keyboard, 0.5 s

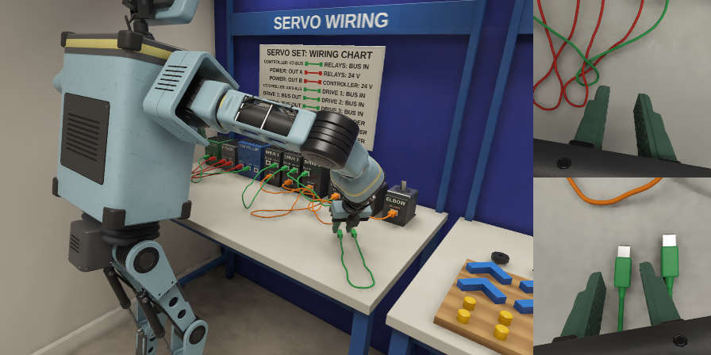R 249 533 1010, -8 87 49, 99 1 14, 34. L -261 346 1446, 23 95 21, 67 0 -75, 25. Base. Camera 566, 1 34 94, 100 -2 0

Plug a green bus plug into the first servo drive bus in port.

R> f14 w4
